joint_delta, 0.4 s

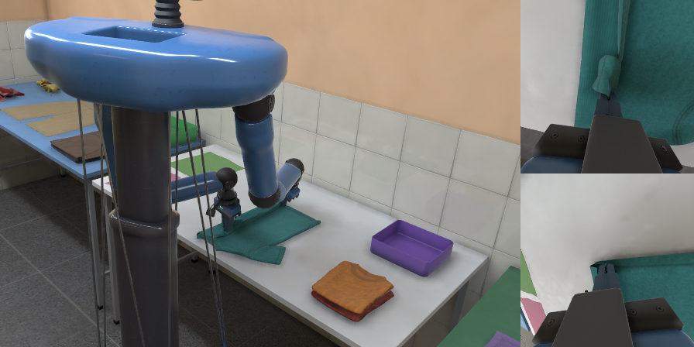R joints 2 17 73 17 -66 24, 634 -174 26, 42 26 -87, -41 -81 -43, 3. L joints -52 -1 101 -13 -93 23, 350 -52 31, 24 5 -97, -44 -88 -15, 4. Torso joints 708. Base. Camera -1140 -636 953, 87 28 -40, 32 -94 5

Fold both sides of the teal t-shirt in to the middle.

R500500500500499500519 L500500500500500500526 B500500500
